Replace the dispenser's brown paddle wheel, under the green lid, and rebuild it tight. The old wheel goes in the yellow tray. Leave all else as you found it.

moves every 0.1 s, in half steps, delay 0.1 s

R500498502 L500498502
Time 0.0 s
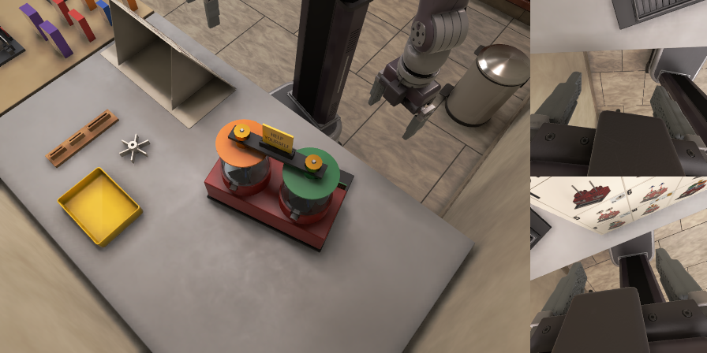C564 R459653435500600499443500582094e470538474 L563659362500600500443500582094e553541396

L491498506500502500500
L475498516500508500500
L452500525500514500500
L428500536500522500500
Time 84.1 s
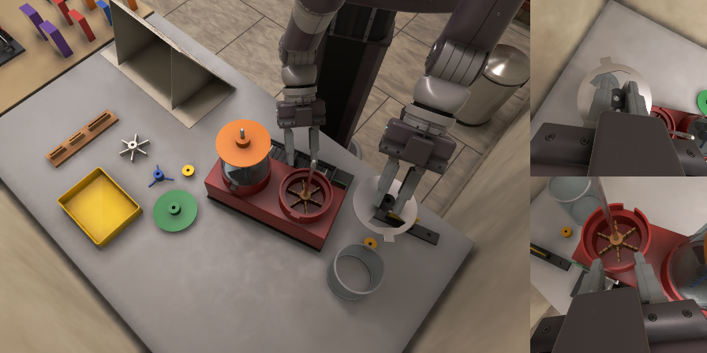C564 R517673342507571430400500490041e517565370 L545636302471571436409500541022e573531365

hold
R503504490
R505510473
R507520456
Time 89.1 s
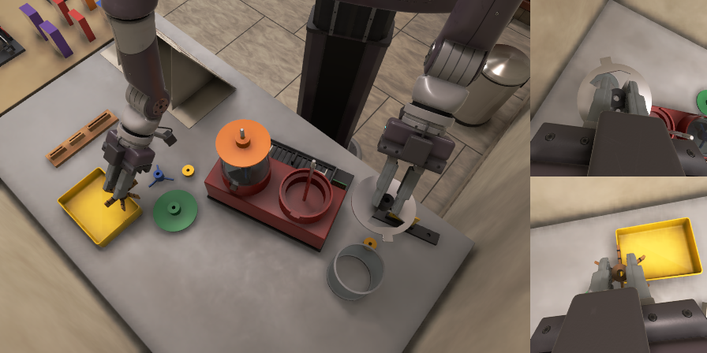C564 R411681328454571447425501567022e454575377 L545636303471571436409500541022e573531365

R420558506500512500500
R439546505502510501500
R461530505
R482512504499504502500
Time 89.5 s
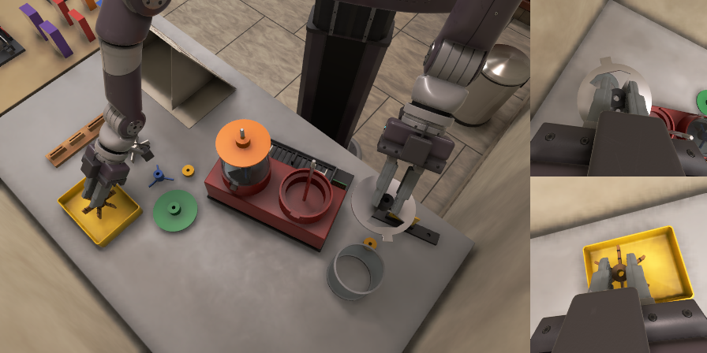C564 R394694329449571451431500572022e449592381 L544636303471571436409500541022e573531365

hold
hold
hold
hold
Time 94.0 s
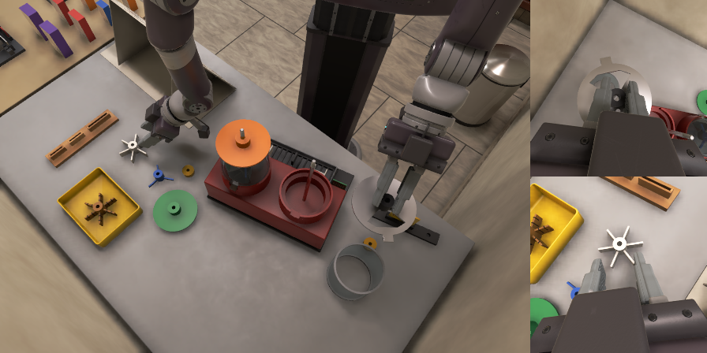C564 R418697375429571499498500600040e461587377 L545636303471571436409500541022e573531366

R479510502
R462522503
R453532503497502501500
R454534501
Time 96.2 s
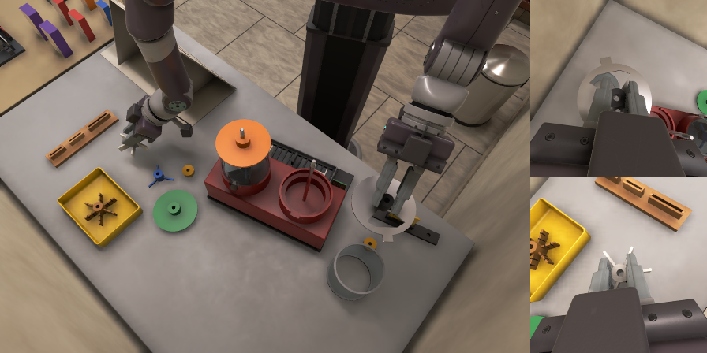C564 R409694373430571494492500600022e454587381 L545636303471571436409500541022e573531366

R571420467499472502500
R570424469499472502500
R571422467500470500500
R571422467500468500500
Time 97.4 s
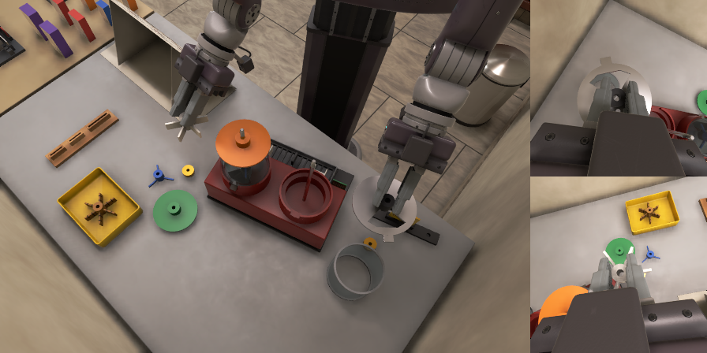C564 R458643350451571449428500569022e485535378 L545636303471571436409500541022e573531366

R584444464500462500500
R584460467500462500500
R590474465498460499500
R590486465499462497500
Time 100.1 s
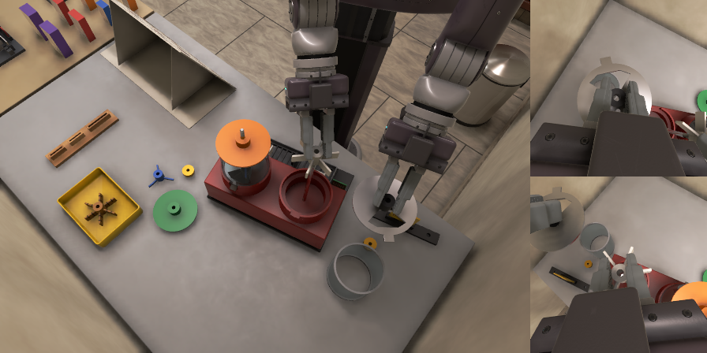C564 R519636325507571429401500490022e512527379 L545636302471571436409500541022e573531366

R501510503
R499508502500500500500
R501506503
hold
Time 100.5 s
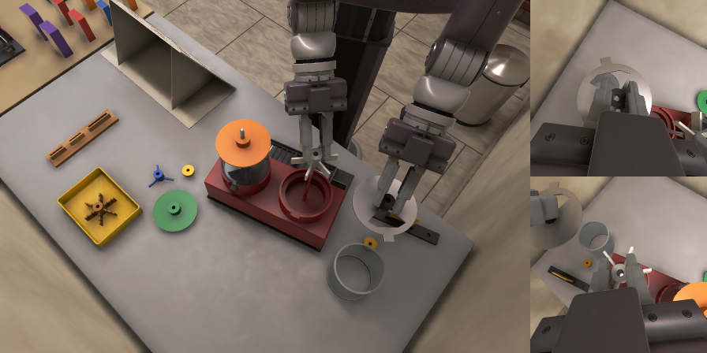C564 R519638325508571430401500489022e512529378 L545636303471571436409500541022e573531366

hold
hold
R498504504
R498510504
R500518504
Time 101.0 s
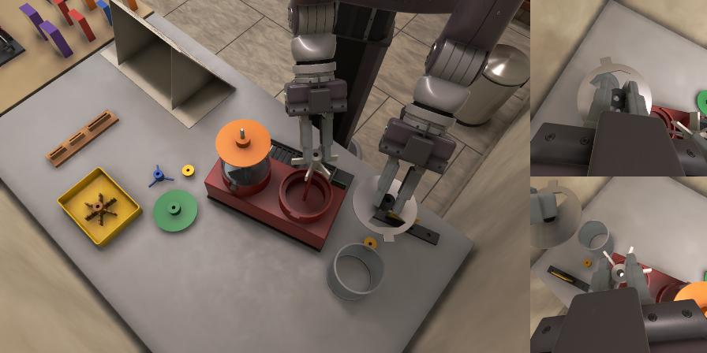C564 R519639325508571430401500489022e513530377 L545636303471571436409500541022e573531366

R501530503
R501554503
R501576503
R499592502
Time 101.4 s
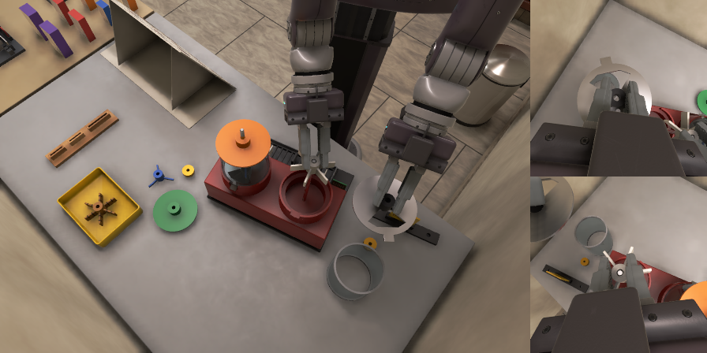C564 R519647325508571430401500490022e514537373 L545636303471571436409500541022e573531366

R498598504
R500598504
R500594504
R500584504
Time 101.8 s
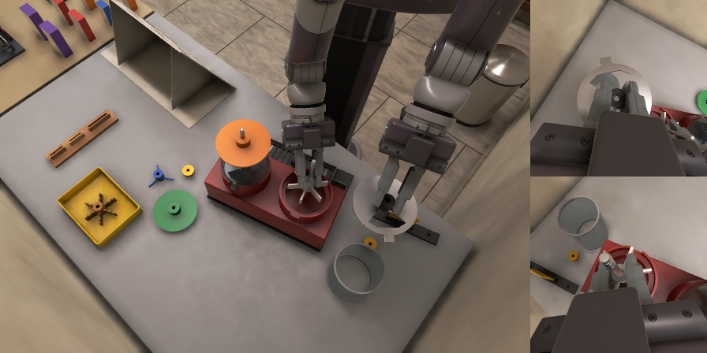C564 R519669325508571430401500489022e515559367 L545636302471571436409500541022e573531366

R500564504
R500542504
R499520502
hold
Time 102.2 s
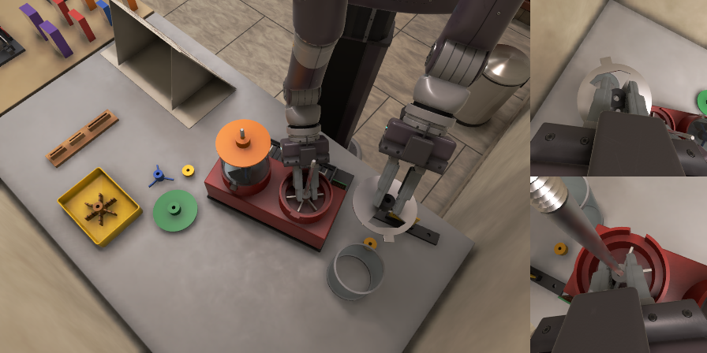C564 R519684325508571430401500489022e515574365 L545636302471571436409500541022e573531366

R499502502
hold
hold
R499502502502500501518
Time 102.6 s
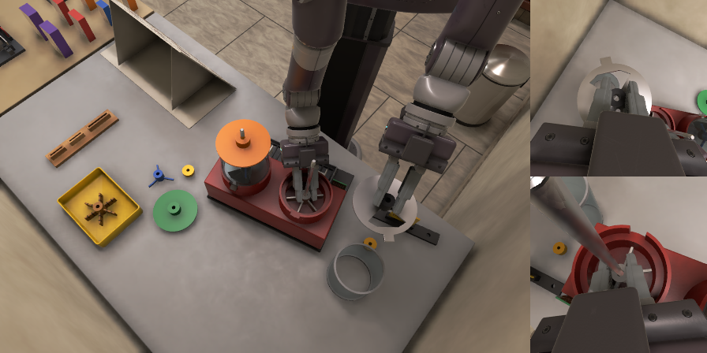C564 R519684325508570429401500489022e515575365 L545636303471571436409500541022e573531366

hold
hold
hold
R500494509
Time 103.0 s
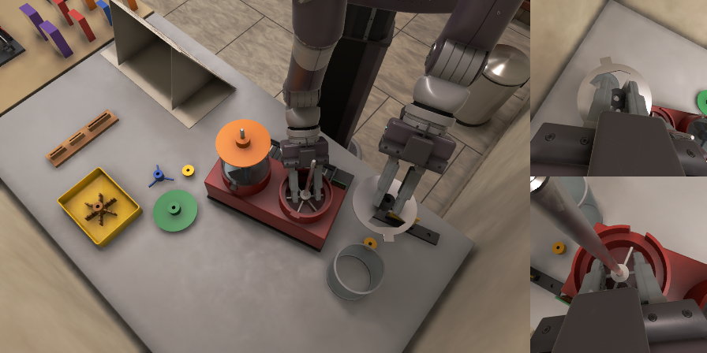C564 R519684325508571430401500489039e515575365 L545636303471571436409500541022e573531366

R497480523
R494456538
R490432551
R485414546498504499500 L492496512500504500500
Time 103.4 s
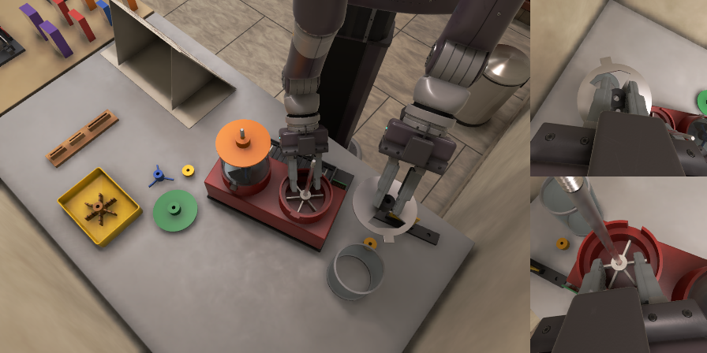C564 R518678331508571430401500489040e515570366 L545636302471571436409500541022e574531366

R477404531498506499500 L480494521500508500500
R468398518500508500500 L462492534498516499500
R460400513500510500500 L442490551498526499500
R446408513500514500500 L430492563500532500500
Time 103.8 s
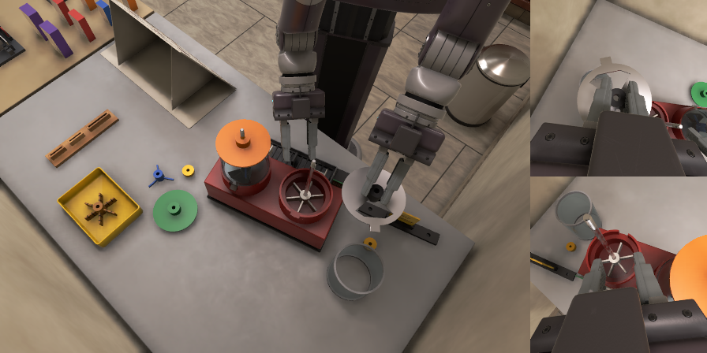C564 R513657337504571430400501494040e512550371 L539635308465570438413500549022e572530368

R430416509499520502500 L427494568502536501500
R415430508499524502500 L429500564502534501500
R406448508500528500500 L435508561500532500500
R398470510500532500500 L448514548500526500500
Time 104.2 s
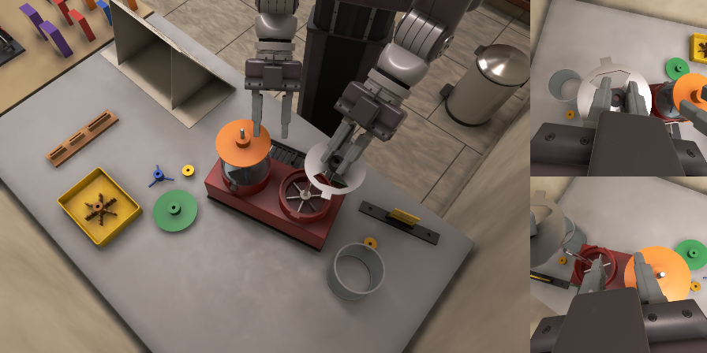C564 R496640339494571430400500509040e502531378 L523634322451571449428500569022e568529372

R392492517499534502500 L468518531502516501500
R395514525499534502500 L486516515502508501500
R401536530499532502500 L497506505
R411554533499530502500
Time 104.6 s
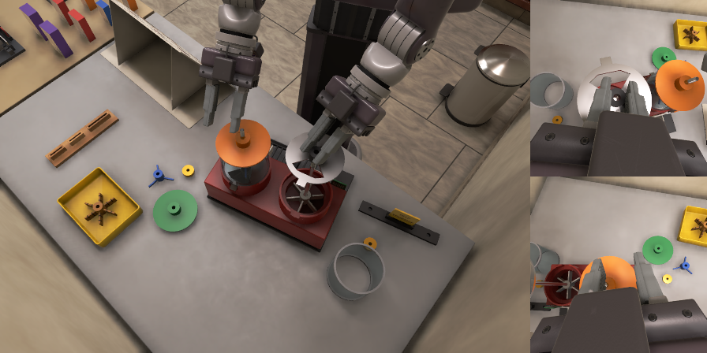C564 R473640343477571433406501533040e488529381 L517638327446571455436500577022e564532372

R421566536502528501500
R432576537502524501500 L501498503
R441586535499522502500
R449592534499520502500
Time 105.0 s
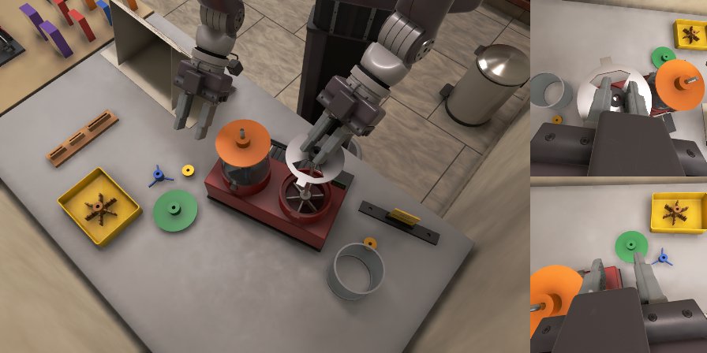C564 R456656350465571439413501550040e474544378 L517638327446571455436500577022e564532372

R453594534500518500500
R456592533502516501500e455598504 Le498500499
R458594534502516501500
R455594531500516500500
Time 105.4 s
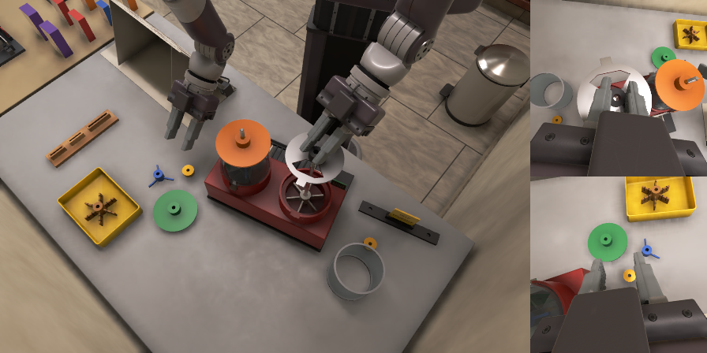C564 R445678357457571444420500561040e464566379 L517638327446571455436500577022e564532372

R453592525500516500500
R460582522502512501500
R471558517502510501500
R483534511
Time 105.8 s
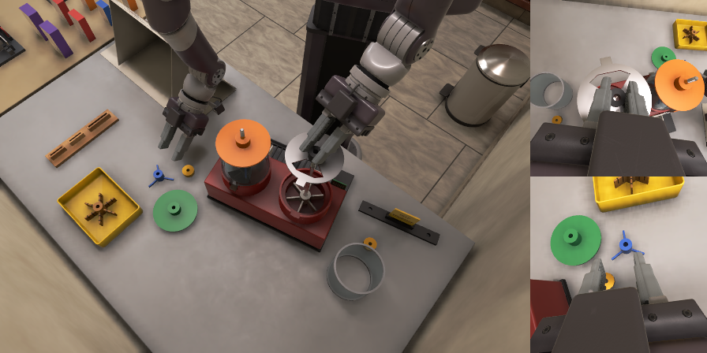C564 R436697361452571448427500568040e457586383 L517638327446571455436500577022e564532372

hold
R501500503
hold
hold
hold
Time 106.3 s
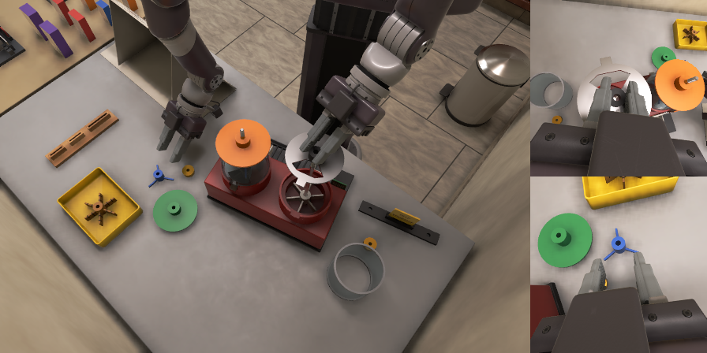C564 R434700362451571449428500569040e456590385 L517638327446571455436500577022e564532372

hold
R504498502 L504498500
L506498501
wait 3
L502502501
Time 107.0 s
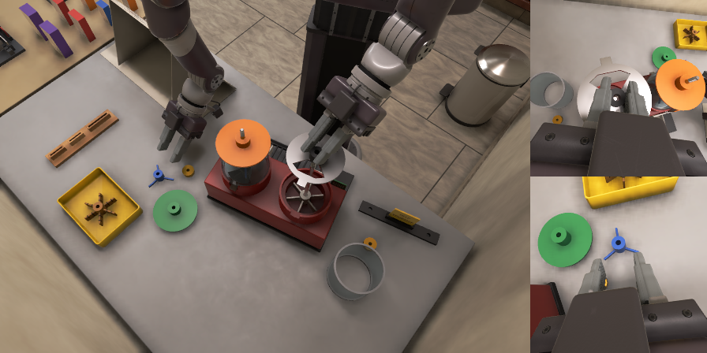C564 R434700362451571449428500569040e456591385 L517638327446571455436500577022e564532372

L502506501
L503506504497500501500
L503504504
L502506501
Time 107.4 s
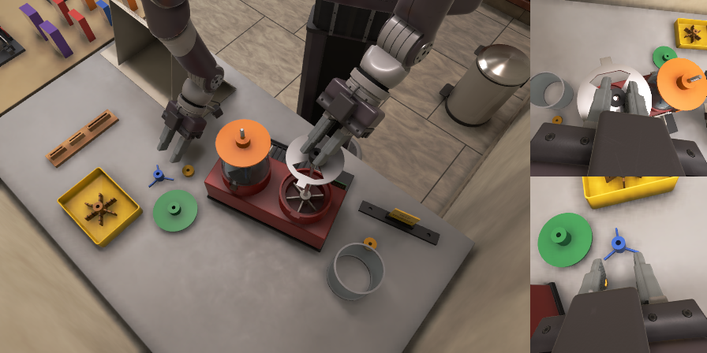C564 R434700362451571449428500569040e456591385 L517640327446571454436501577022e563533371

L502510501
L504510502
L504506502
hold
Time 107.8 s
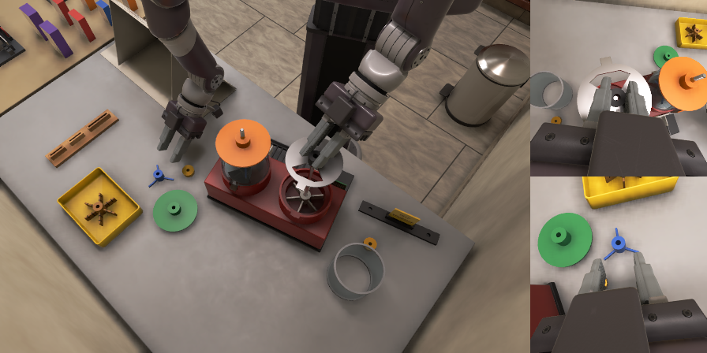C564 R434700362451571449428500569040e456591385 L517642327446570454436501577022e562535370

hold
hold
L504504502
R501498498 L505512503
R495502493 L504520505
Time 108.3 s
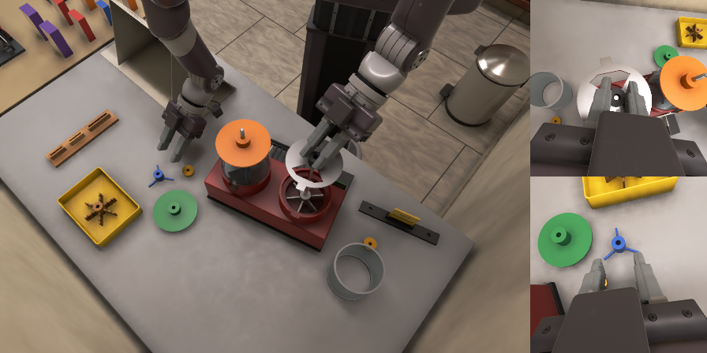C564 R434700362451571449428500569040e456591385 L517643327446570454436501577022e562536370

R487510486 L503530504
R476522476 L503554504
R467532467 L504578502
R468534466 L504592502
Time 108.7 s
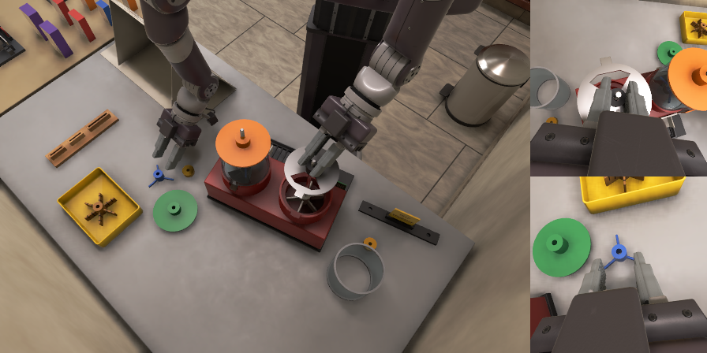C564 R430704358451571449428500569040e456593384 L517653327446570454436501577022e560543367

R475532474 L504594502
R484522483 L504584502
R493510492 L503568504
L503550504
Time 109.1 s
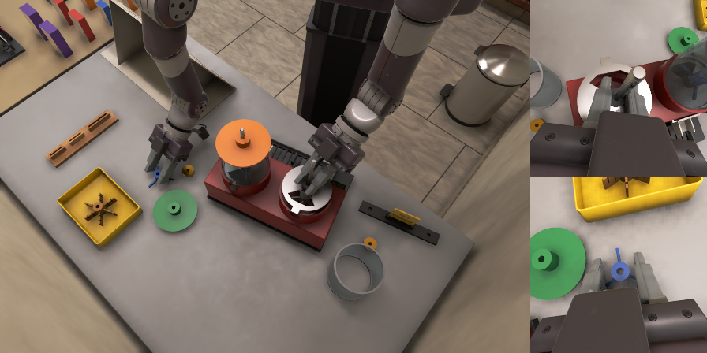C564 R424710352451571449428500569040e456600384 L517673327446570454436501577022e555561362

R502498501497502501473 L504536502
L504524502
R502498501500500500500 L504514502
hold
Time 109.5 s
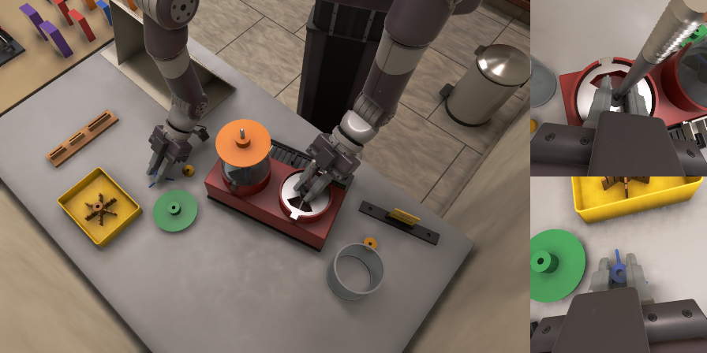C564 R424711352450570449429500570022e456601385 L517680327446570454436501577022e554571361

L504502502
hold
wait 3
L504502502500500500519
hold
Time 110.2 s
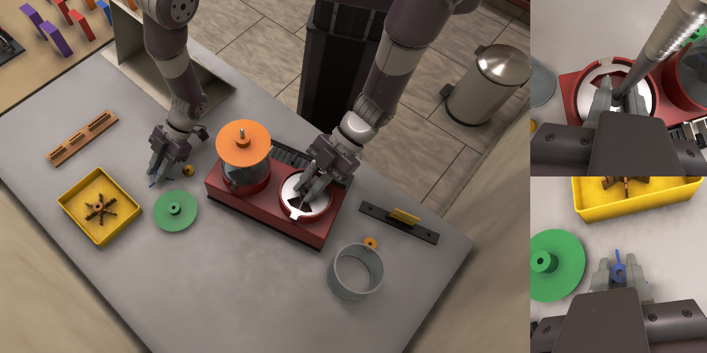C564 R424711352451571449429500570022e456601385 L517680327446570454436500577022e554571361

hold
hold
R504490502 L507492508
R504474502 L517478515
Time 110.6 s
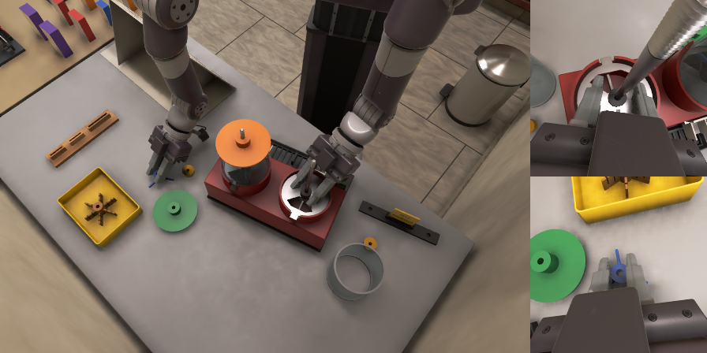C564 R424711352451571449429500570022e456600384 L517681327446570454436500577041e554571361

R509452500500498500500 L529458522500498500483
R521426495500496500500 L540438527502496501500
R536410491500492500500 L537420524500492500500
R549402487499488502500 L527406509500484500500
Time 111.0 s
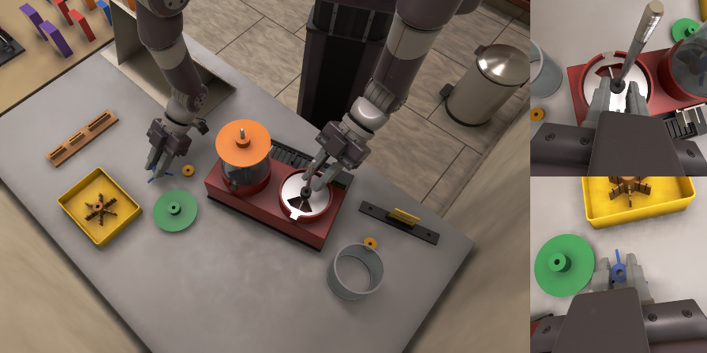C564 R426701352452571449428500569022e456591382 L523672331447571454435500576024e557562363

R556404484499486502500 L517402498505482496500
R557404482500486500500 L514400491509484491500
R557404482500486500500 L516416481514486487500
R557406482500486500500 L525446468517488484500
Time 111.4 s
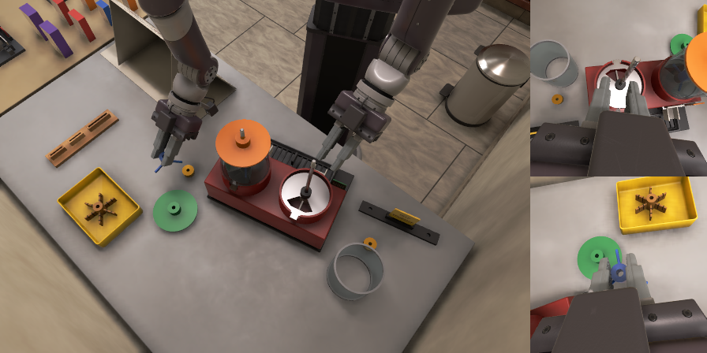C564 R438680348456571444421500562022e461570378 L527651332455574450426500567024e561540370

R558406483500486500500 L535486453521486481500
R558404483498484499500 L544526437522482480500
R559406481498484499500 L546550429521482481500
R565410479500482500500 L546560429523482482500
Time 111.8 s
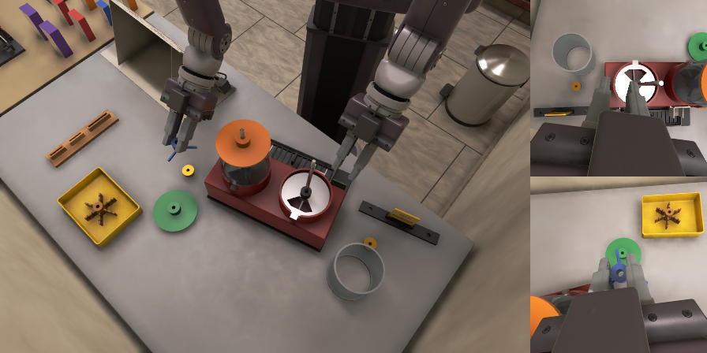C564 R450659345462571440415500553022e471549377 L534648322470586458419501559024e565533366

R571416480500480500500 L549564431524482483500
R576422479500478500500e531458514 L550562433523484485500e511566440
R587436475500474500500e555440510 L547562434525486486500
R600450472500472500500 L549564431527486487500
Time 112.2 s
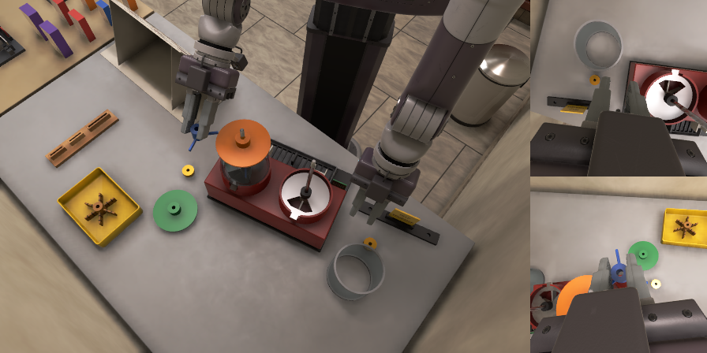C564 R465640340471570435408500540022e483531381 L544662306486595472413502549024e565545352

R606470469498468499500 L548562433526486489500
R610488469499466497500 L545560435523488490500
R612496470501466498500 L537552445521490490500
R612500470500468500500 L527538460514492494500
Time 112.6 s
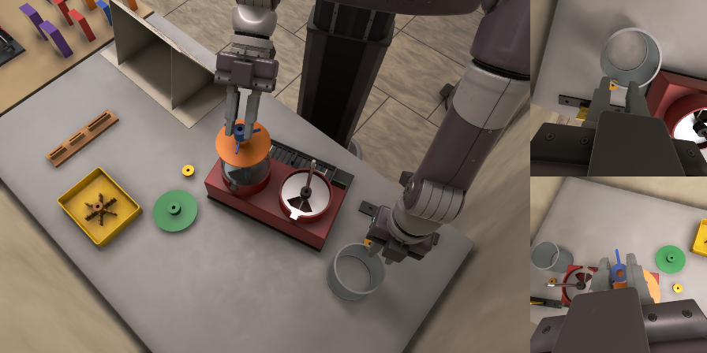C564 R488633334486571430402500519022e497524382 L554676291497600492408500540024e569565338

R610502474499470497500 L515520479508496497500
R607506476499472497500 L505506494
R585510483501476498500
R553516489501484498500
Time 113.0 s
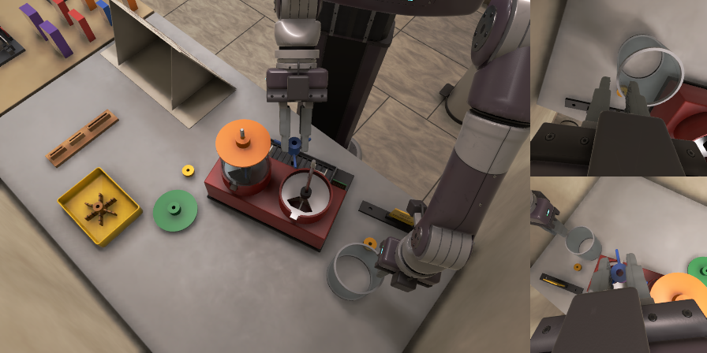C564 R512634327502571429400500497022e509525380 L558682285500600500407499537024e571576333

R525514495
R509508500
hold
hold
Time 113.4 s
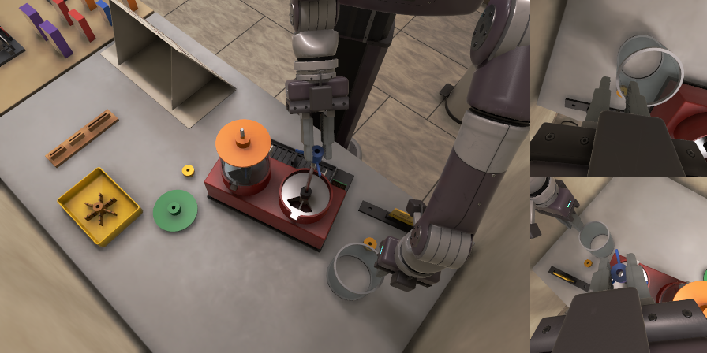C564 R519637325507571430400500490022e513528379 L558682285500600500407500537024e571576333

R499498502
L501498503
hold
L498498504
R498498504
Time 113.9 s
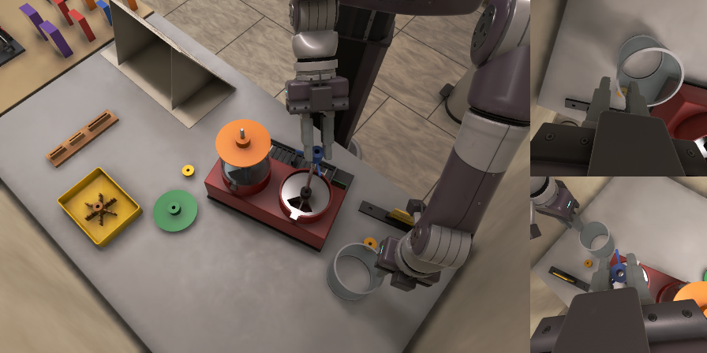C564 R519637325507571430400500490022e513528378 L558682285500600500407500537024e571576333

R498498504
hold
hold
R499502502499498502500
R499506502
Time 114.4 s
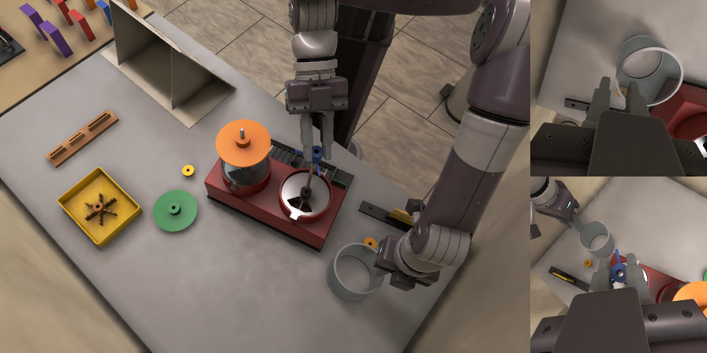C564 R519637325507571430400500490022e512528378 L557682285500600500407500537024e571575333

R499508502
R499506502
R500508504
R500510504
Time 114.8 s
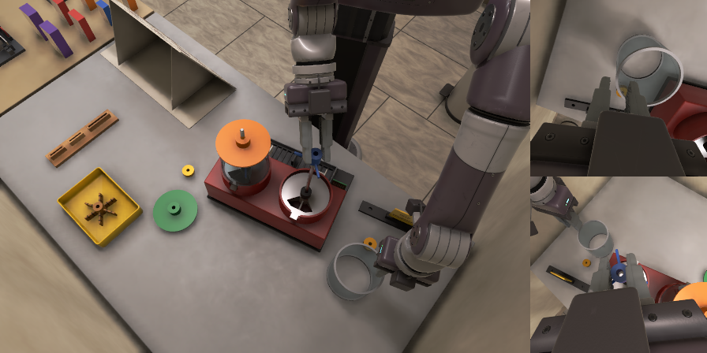C564 R519639325507571430401500489022e513530377 L557682285500600500407500537024e571575333

R499508502
R499506502
hold
hold
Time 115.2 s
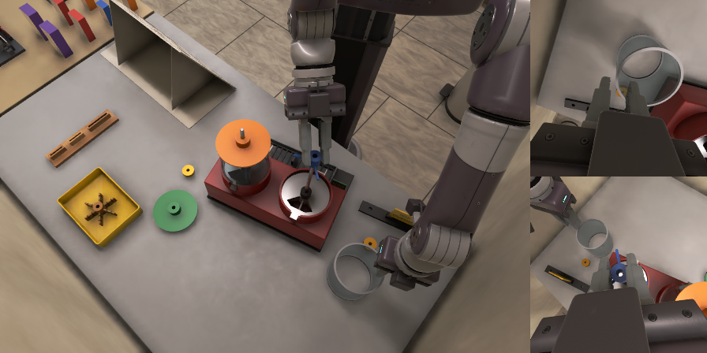C564 R519641325507571430401500489022e513532376 L557682285500600500407500537024e571575333

hold
hold
hold
R500498504
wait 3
R500504504
R500512504 L499500502
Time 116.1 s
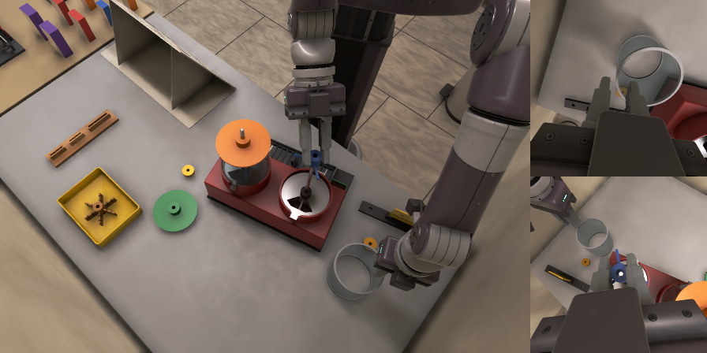C564 R519641325507571430401500489022e513532376 L557682285500600500407500537024e571575333

R500520504 L499512502
R500528504 L501528503
R500552504 L502546501
R498576504 L500556500
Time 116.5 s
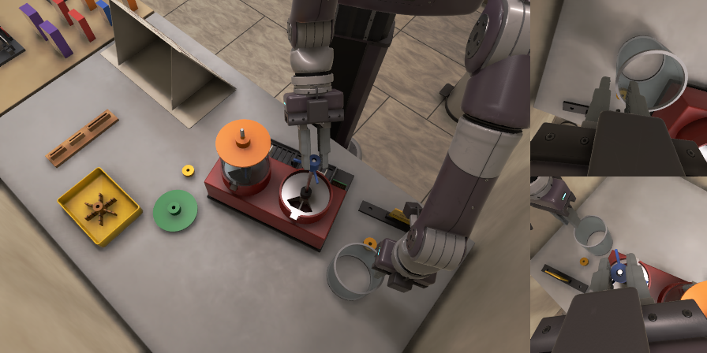C564 R519647325507570429401500489022e514536374 L557687285500600500407500537024e571579333

R498590504 L499546502
R501592503 L499526502
R500580504 L500508504
R499562506 L500500504498500499477
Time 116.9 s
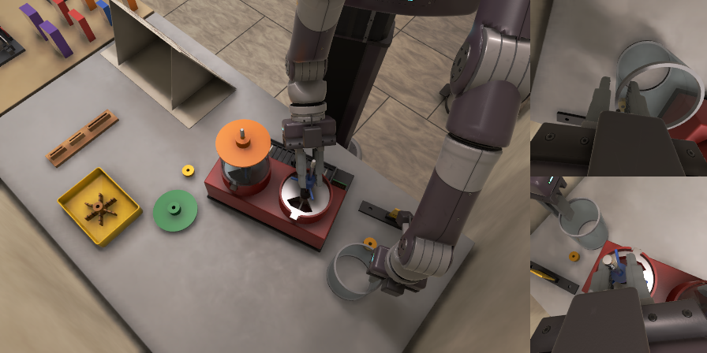C564 R519667325507571430401500489022e515555367 L558696285500600500407500537024e571589334

R500540504
R501518503
R499506502
hold
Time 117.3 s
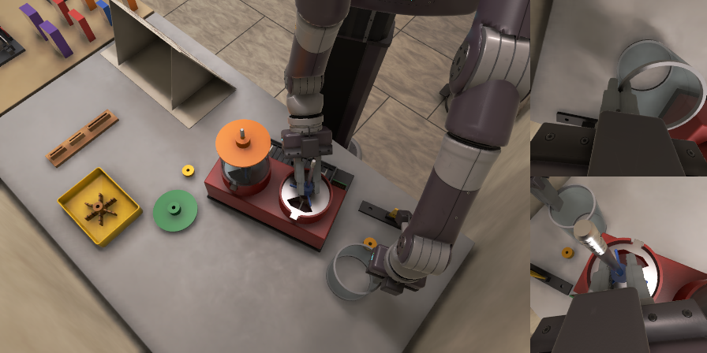C564 R519675325507570429401500489022e516565366 L557696285500600500407500537005e571589334

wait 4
L499496502
L497496501
hold
hold
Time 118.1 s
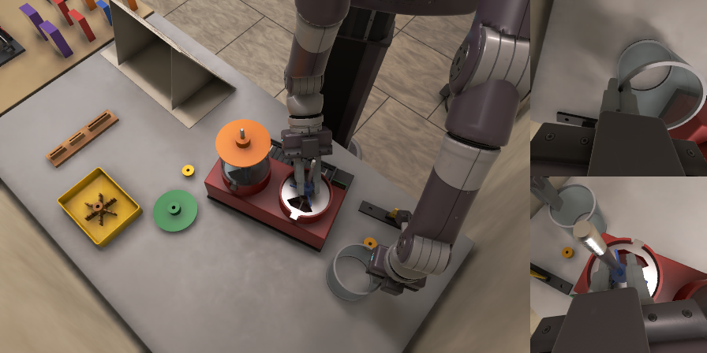C564 R519675325508571430401500489022e515565366 L557696285500600500407500537005e571590334

hold
R498502504500500500519
hold
R499500502
hold
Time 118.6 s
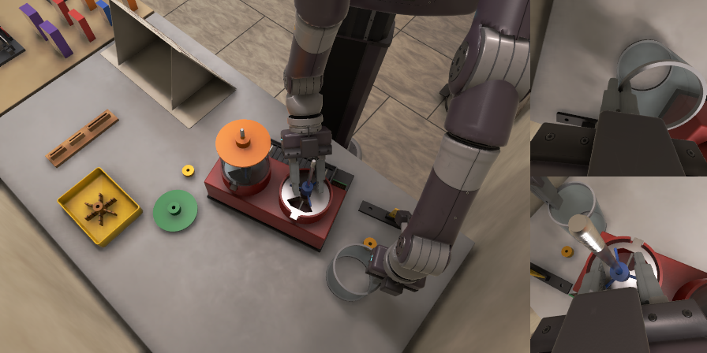C564 R519675325508571430401500489041e515565365 L557696285500600500407500537004e571590334

R500490509 L501488503
R499476524 L501472503
R494456538500500500503 L498448504
R491432549 L496418507
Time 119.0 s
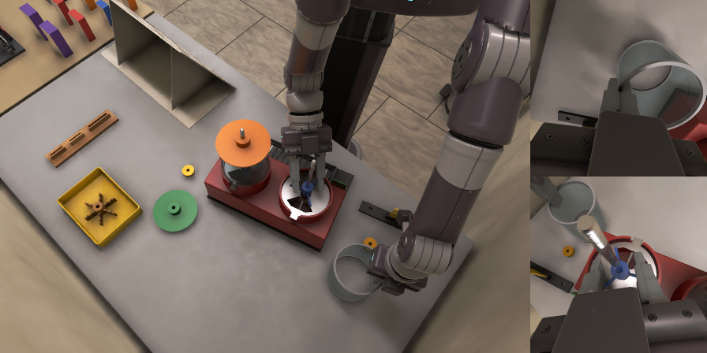C564 R519673327508571430401500489041e516563366 L557693285500600499407500537004e571587334

R489414544500498500500 L495398511502502501500
R485400524498496499500 L494388512
R474404507502498501500 L490388515503504499500
R456418498506504501500 L483390520501506498500
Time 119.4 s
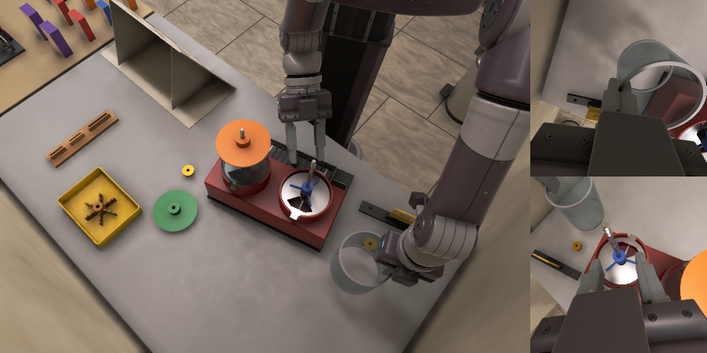C564 R517655335509571430401500488044e513545372 L557673286500600499407500538004e570566335

R434444493511514501500 L476394528500506500500
R412476493518524500500 L467398537502510501500
R400498494521530499500 L464400544502512501500
R394510493521532499500 L461402550503512499500
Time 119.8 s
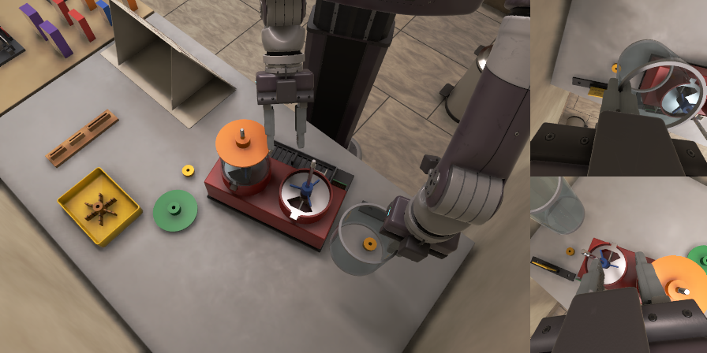C564 R503643334502577436400501497044e502530377 L552650292500600499410500543004e569546341

R393518494522532500500 L462404548503514499500
R393524494523532498500 L462402548502514501500
R397532494522530496500 L460410551502514501500
R403544495523526494500 L455422558502518501500
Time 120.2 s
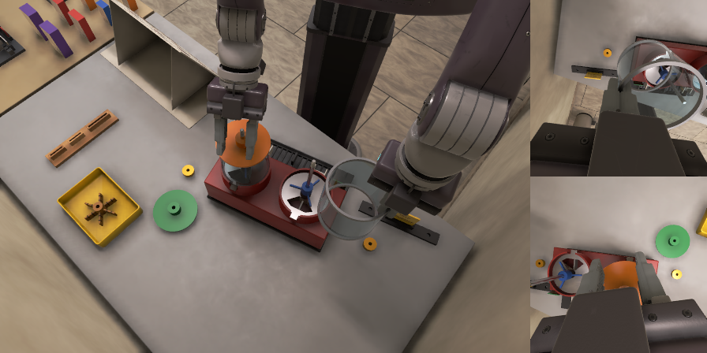C564 R479647332490586450402501521044e489529376 L543629302500600499415500552004e567529353

R414560496523522494500 L447446563502520501500
R425576497523520494500 L443478567502522501500
R436586498522518493500 L452518558502520501500
R440590498520514492500 L472558537502512501500
